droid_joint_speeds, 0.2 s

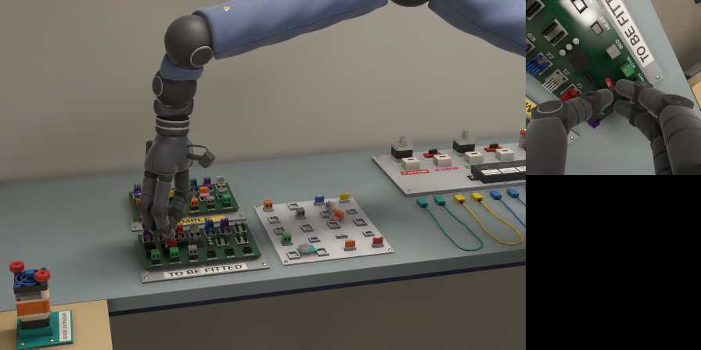R joints 109 7 -115 71 -66 27 63, 917 92 62, 2 14 -99, -7 99 14, 1, tips 0 -12 174, 15 12 176, -15 12 177. Torso joints 525. Base. Camera 6 1235 774, 48 -78 -39, -85 -52 -1

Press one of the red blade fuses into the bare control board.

[-0.14, 0.58, 0.34, 0.66, 0.51, -0.59, 0.35, 1.00, 0.000, 0.044, -0.023, 0.000, -0.034, -0.016, 0.000, -0.036, -0.015, 0.000, 0.000, 0.000, 0.00]
